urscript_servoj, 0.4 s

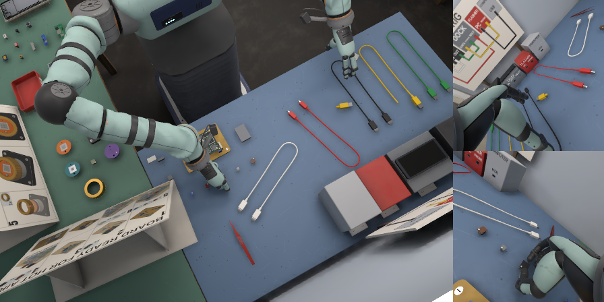R joints 126 59 -121 106 -125 42 -98, 605 -129 8, -5 17 -98, 100 2 -5, 9, tips 14 24 91, 15 55 92, 5 36 63. L joints 62 101 -34 131 98 -80 80, 492 305 103, -1 0 -100, -100 0 1, 81, tips 13 10 103, 18 -89 104, 3 -90 105. Torso joints 127. Base. Camera 846 -131 1000, -29 5 -95, 46 88 -10
servoj([2.2027, 1.0238, -2.1146, 1.8451, -2.1747, 0.7346, -1.7112]) # right
rq_move(227) # right
set_thumb([0.014, 0.024, 0.091]) # right
set_index([0.015, 0.055, 0.092]) # right
set_middle([0.005, 0.036, 0.063]) # right
servoj([1.0824, 1.7653, -0.5885, 2.2825, 1.7063, -1.3915, 1.4006]) # left
rq_move(0) # left
set_thumb([0.013, 0.010, 0.103]) # left
set_index([0.018, -0.089, 0.104]) # left
set_middle([0.003, -0.090, 0.105]) # left
set_torso([0.127])
set_base([0.000, 0.000, 0.0000])

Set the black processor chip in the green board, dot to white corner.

servoj([2.1941, 1.0213, -2.1135, 1.8419, -2.1855, 0.7321, -1.7026]) # right
rq_move(248) # right
set_thumb([0.014, 0.029, 0.091]) # right
set_index([0.015, 0.050, 0.092]) # right
